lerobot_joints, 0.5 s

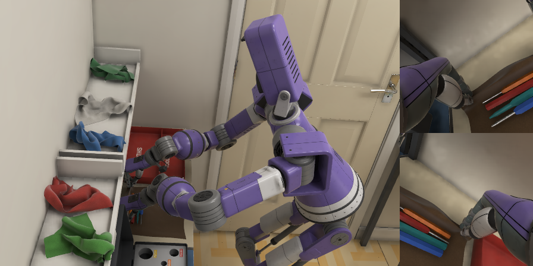R joints 60 17 -38 94 4 -72 40, 603 -82 46, 13 -1 -99, 99 1 13, 0, tips 14 41 125, 20 52 126, 4 51 125, -13 47 122. L joints 110 33 -112 96 26 -57 94, 601 101 46, 13 1 -99, -99 -1 -13, 0, tips 15 -38 125, 19 -51 126, 4 -49 125, -12 -47 122. Torso joints 375. Base. Camera 472 1266 1305, -7 -80 -59, -100 1 9
{"right_j1.pos": 60.2, "right_j2.pos": 17.0, "right_j3.pos": -38.4, "right_j4.pos": 94.3, "right_j5.pos": 3.6, "right_j6.pos": -72.1, "right_j7.pos": 39.7, "right_grip.pos": 0, "right_thumb_x.pos": 13.8, "right_thumb_y.pos": 41.2, "right_thumb_z.pos": 125.0, "right_index_x.pos": 20.2, "right_index_y.pos": 51.7, "right_index_z.pos": 126.0, "right_middle_x.pos": 4.0, "right_middle_y.pos": 50.6, "right_middle_z.pos": 125.3, "right_ring_x.pos": -12.6, "right_ring_y.pos": 46.8, "right_ring_z.pos": 121.6, "left_j1.pos": 110.2, "left_j2.pos": 32.8, "left_j3.pos": -111.8, "left_j4.pos": 95.5, "left_j5.pos": 26.4, "left_j6.pos": -57.0, "left_j7.pos": 94.3, "left_grip.pos": 0, "left_thumb_x.pos": 14.6, "left_thumb_y.pos": -37.6, "left_thumb_z.pos": 124.9, "left_index_x.pos": 19.4, "left_index_y.pos": -50.8, "left_index_z.pos": 125.7, "left_middle_x.pos": 3.6, "left_middle_y.pos": -48.7, "left_middle_z.pos": 124.8, "left_ring_x.pos": -12.5, "left_ring_y.pos": -46.6, "left_ring_z.pos": 121.9, "t1.pos": 375.1, "forward.pos": 0.0, "left.pos": 0.0, "turn_left.pos": 0.0}

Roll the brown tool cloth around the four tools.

{"right_j1.pos": 53.4, "right_j2.pos": 19.3, "right_j3.pos": -39.5, "right_j4.pos": 100.8, "right_j5.pos": -5.9, "right_j6.pos": -66.4, "right_j7.pos": 44.8, "right_grip.pos": 0, "right_thumb_x.pos": 17.3, "right_thumb_y.pos": 61.2, "right_thumb_z.pos": 117.4, "right_index_x.pos": 20.3, "right_index_y.pos": 39.0, "right_index_z.pos": 121.2, "right_middle_x.pos": 4.2, "right_middle_y.pos": 46.1, "right_middle_z.pos": 122.9, "right_ring_x.pos": -12.6, "right_ring_y.pos": 46.8, "right_ring_z.pos": 121.7, "left_j1.pos": 106.0, "left_j2.pos": 35.1, "left_j3.pos": -112.1, "left_j4.pos": 102.2, "left_j5.pos": 10.8, "left_j6.pos": -63.0, "left_j7.pos": 103.2, "left_grip.pos": 0, "left_thumb_x.pos": 16.5, "left_thumb_y.pos": -57.4, "left_thumb_z.pos": 117.6, "left_index_x.pos": 19.4, "left_index_y.pos": -36.8, "left_index_z.pos": 120.1, "left_middle_x.pos": 4.7, "left_middle_y.pos": -44.4, "left_middle_z.pos": 122.3, "left_ring_x.pos": -12.5, "left_ring_y.pos": -46.5, "left_ring_z.pos": 121.9, "t1.pos": 376.3, "forward.pos": 0.0, "left.pos": 0.1, "turn_left.pos": 0.0}
